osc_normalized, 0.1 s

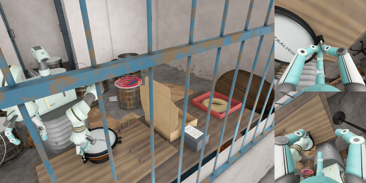R 560 -277 405, 0 1 -100, -94 -34 -1, 91, tips 0 -54 146, 47 27 147, -47 26 147. L 540 -110 164, -12 -5 -99, 63 -77 -4, 0, tips 0 12 145, 6 -4 145, -5 -3 145. Base. Camera 1201 -371 822, -61 65 -46, 75 66 -6

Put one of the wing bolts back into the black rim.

[0.000, 0.000, 0.000, 0.000, 0.000, 0.000, -0.29, 0.000, 0.000, 0.000, 0.000, 0.000, 0.000, 0.000, 0.000, 0.000, -0.001, -0.001, -0.002, 0.000, 0.000, 0.000, 0.78, 0.000, 0.000, 0.000, 0.000, 0.000, 0.000, 0.000, 0.000, 0.000, 0.000, 0.000, 0.000]
